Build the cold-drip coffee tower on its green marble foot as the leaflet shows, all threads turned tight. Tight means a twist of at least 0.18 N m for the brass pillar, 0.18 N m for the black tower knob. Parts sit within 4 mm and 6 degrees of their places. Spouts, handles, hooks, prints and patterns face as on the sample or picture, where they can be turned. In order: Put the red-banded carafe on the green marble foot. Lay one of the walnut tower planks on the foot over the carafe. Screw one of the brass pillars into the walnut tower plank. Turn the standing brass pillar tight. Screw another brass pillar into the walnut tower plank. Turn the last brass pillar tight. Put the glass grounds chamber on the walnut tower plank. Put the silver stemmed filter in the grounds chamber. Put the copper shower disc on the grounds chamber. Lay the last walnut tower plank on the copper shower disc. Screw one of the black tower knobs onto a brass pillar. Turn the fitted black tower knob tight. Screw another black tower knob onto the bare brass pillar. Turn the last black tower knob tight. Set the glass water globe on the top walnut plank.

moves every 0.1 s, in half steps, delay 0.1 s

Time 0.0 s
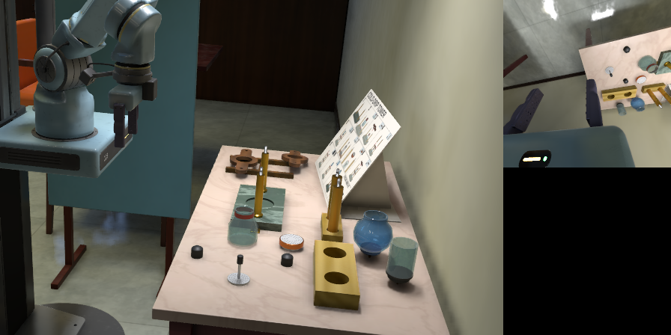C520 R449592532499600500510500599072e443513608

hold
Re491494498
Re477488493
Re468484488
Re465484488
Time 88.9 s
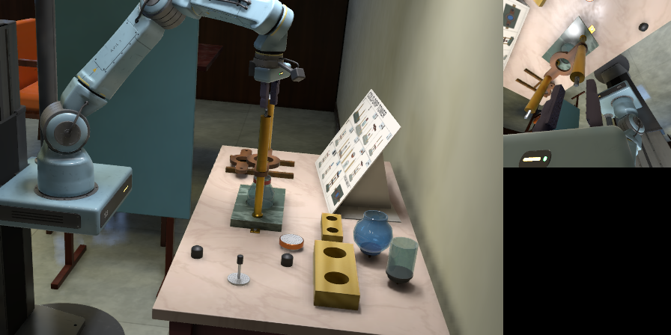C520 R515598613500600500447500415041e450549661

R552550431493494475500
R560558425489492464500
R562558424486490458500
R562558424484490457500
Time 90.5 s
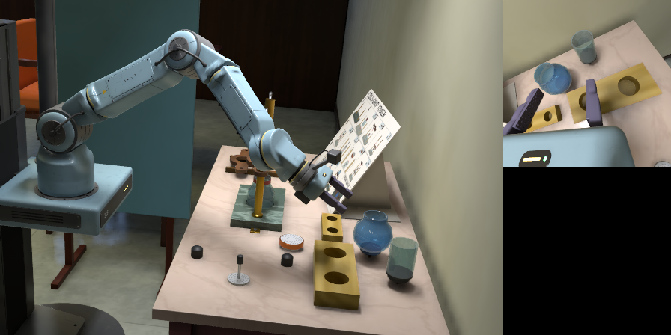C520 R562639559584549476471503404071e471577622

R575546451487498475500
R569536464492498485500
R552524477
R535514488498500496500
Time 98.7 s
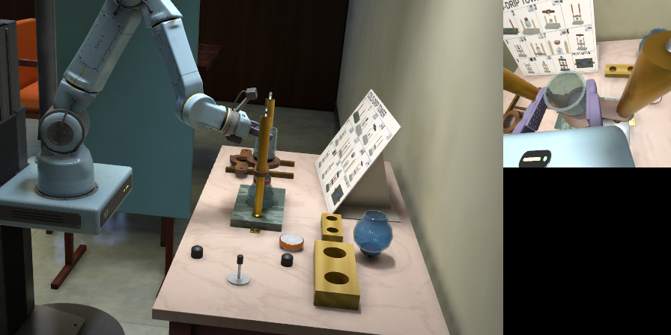C520 R520623634593533515516499401056e434537648

hold
R500502500
hold
R502502501500500500510
hold
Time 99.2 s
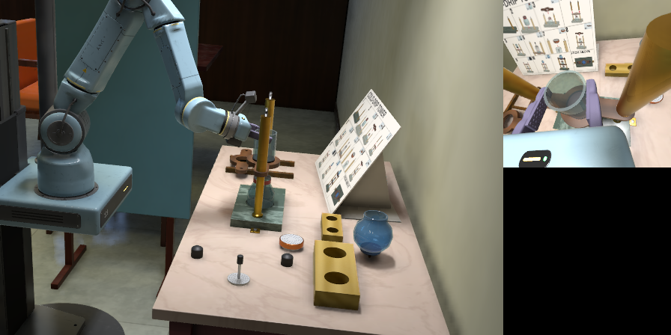C520 R520623634593533515516499401056e435538648

hold
hold
hold
R500496497
R500492494
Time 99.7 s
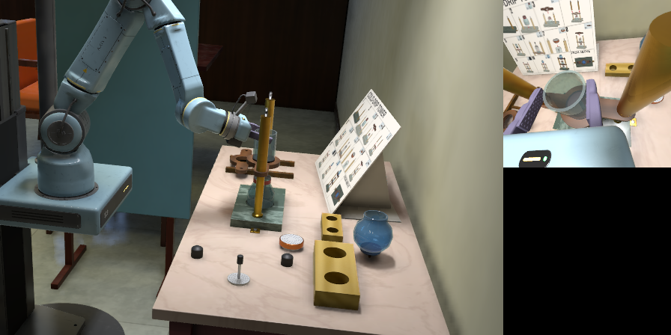C520 R520624634593533515516499401066e435538648

R500484494
R498474499
R494466500
R486466498499500502500
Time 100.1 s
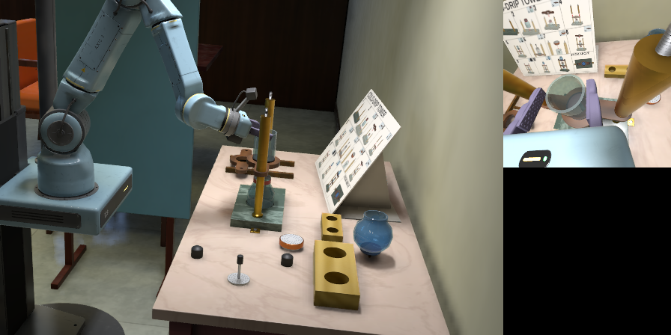C520 R520620633593533515516500401066e432536648

R463476491494500510500
R438490483489498522467
R433502473486494531500
R440512466487494533500
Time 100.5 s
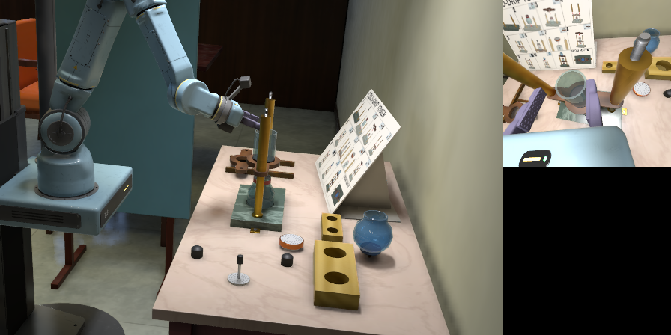C520 R510615631589544514518496402063e416530646

R444516461484494536500
R452516463485494535500
R467514465488496529500
R475516468489496528500
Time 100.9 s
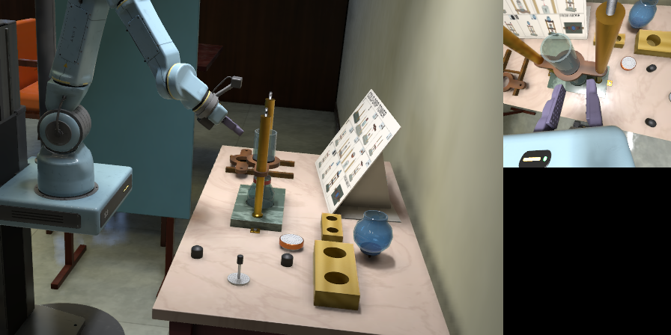C520 R499618623574566512524491403033e409528644

R475516468489494528500
R474514466489494528500
R476518463489492530500e521506510
R479520457491492535500e539510516
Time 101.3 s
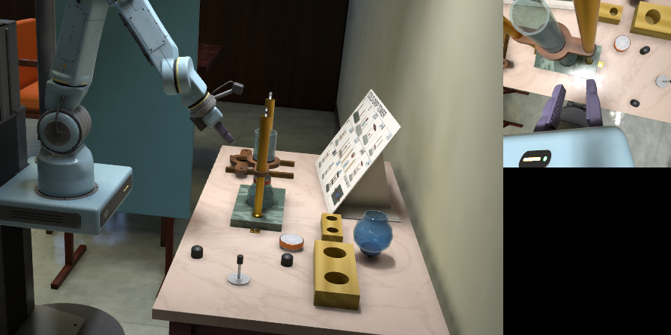C520 R494621616559580509530489405034e410529644

R480522453488490538500e552514519
R478522449488490538500e561518521
R481528433487488545500
R486532413485486553500
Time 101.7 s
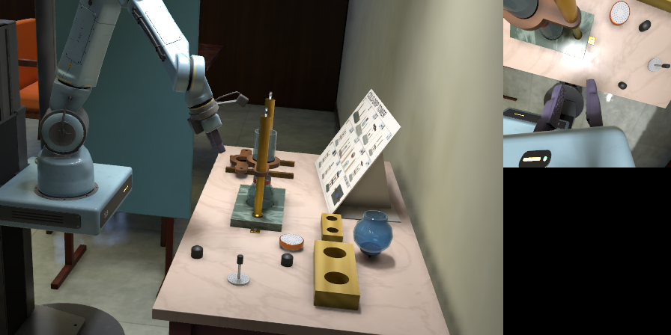C520 R489625607538592506539491408033e419531647

R493536398488486550500
R504536395493488539500
R516536394496492523500
R527536396
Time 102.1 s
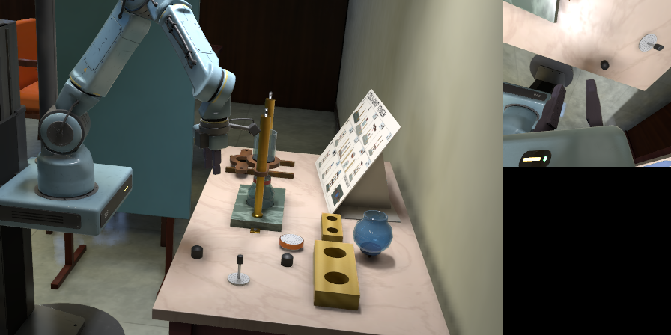C520 R488632586504600501549499413034e442542643

R534534400
R540534402
R546538405
R550540406
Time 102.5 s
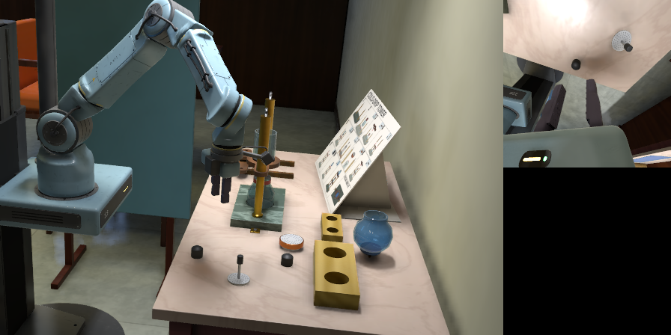C520 R494639564499600500551501414033e456556628

R548544417
R545548433
R533544457
R516536482
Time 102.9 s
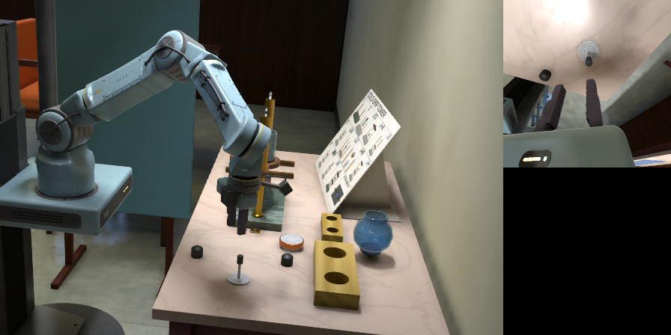C520 R504649546499600501550501414033e464572612

R505524497
R503516500
R502510501
hold
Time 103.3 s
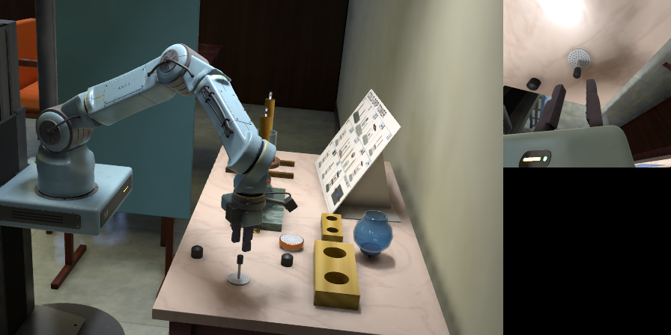C520 R506655543500600500551500414033e466577609

R500502500
hold
hold
R499510504
R498518506
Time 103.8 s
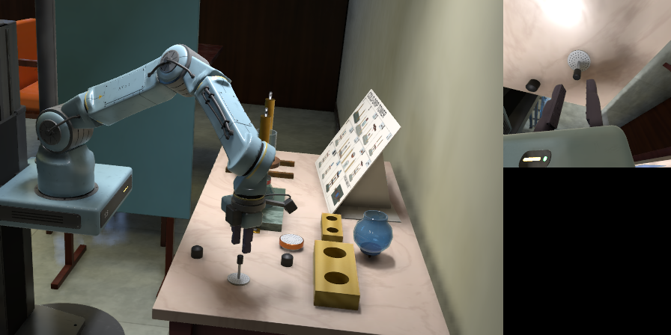C520 R506656544500600500551500414033e466577609

R496526507499500502500
R496530507
R496528507
R496520505
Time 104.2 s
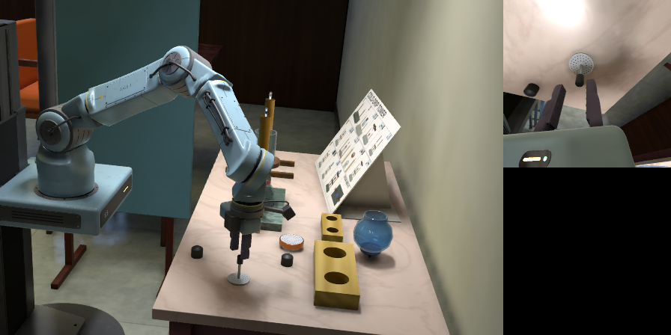C520 R505662545500600500551500414033e468579610

R497510503
hold
hold
R500500500500500500484
